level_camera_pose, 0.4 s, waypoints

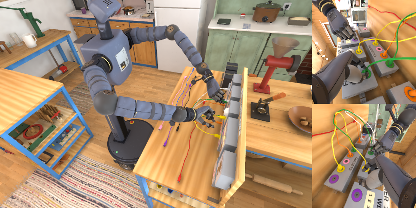R 243 657 509, 76 57 -31, 38 0 92, 12, tips 15 28 124, 15 65 125, 6 44 74, -10 40 66, -21 39 60. L 338 656 665, 74 60 -29, 35 0 94, 1, tips 15 -35 125, 16 -56 126, 7 -45 63, -10 -43 56, -22 -42 51. Base. Camera 1691, -5 70 71, 100 7 0
R561664377576557469538500592012t500500500i500500500m500500500r500500500l500500500 L584664416574560471535500594001t500500500i500500500m500500500r500500500l500500500 B500500500

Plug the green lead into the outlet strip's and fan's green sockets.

R561665377576557469538500592011 L585665416575560472535500594000t501483494i503516494m500500501r501500500
